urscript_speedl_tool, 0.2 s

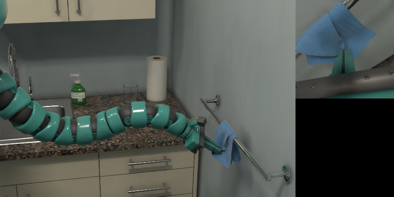R 241 708 1329, 81 57 9, -13 33 -93, 3. Camera 885, 0 37 93, 100 0 0

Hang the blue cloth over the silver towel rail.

speedl(in_tool([0.000, 0.000, 0.000, 0.00, 0.00, 0.00]), a=5)
rq_move(154)
